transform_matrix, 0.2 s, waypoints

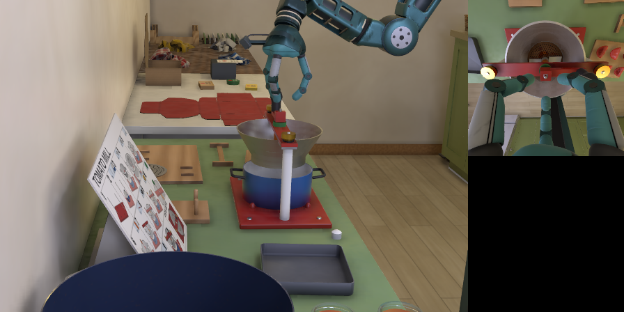R 525 74 1035, 0 0 -100, -50 -87 0, 46, tips 0 -31 152, 27 16 152, -27 16 153. Base. Camera 749 1605 1356, -7 -95 -30, -100 7 2
matrix: 0.865 -0.502 0.000 0.525 -0.502 -0.865 -0.002 0.074 0.001 0.002 -1.000 1.035; gripper: 0.046; thumb: 0.000 -0.031 0.152; index: 0.027 0.016 0.152; middle: -0.027 0.016 0.153
base: 0.000 0.000 0.000

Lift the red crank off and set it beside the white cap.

matrix: 0.863 -0.506 0.001 0.525 -0.506 -0.863 -0.002 0.075 0.002 0.001 -1.000 1.009; index: 0.028 0.016 0.152; middle: -0.027 0.016 0.152
